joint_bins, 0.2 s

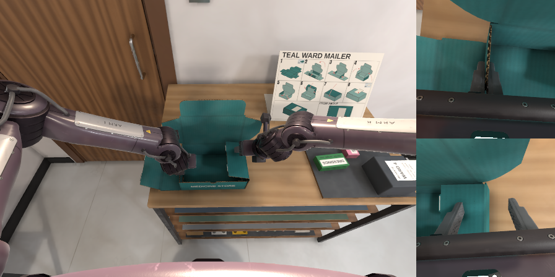R joints 88 48 -116 110 -38 -31 -43, 524 -143 100, 51 16 -85, 10 -99 -12, 70. L joints 86 23 -126 97 -43 -37 -19, 517 98 27, 50 2 -87, 4 -100 0, 2. Torso joints 845. Base. Head 0 53. Camera 129 -1 688, 60 0 -80, 0 -100 0

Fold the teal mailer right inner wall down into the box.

124 102 134 122 98 107 161 153 128 128 128 128 128 128 128 0 128 128 128 128 128 128
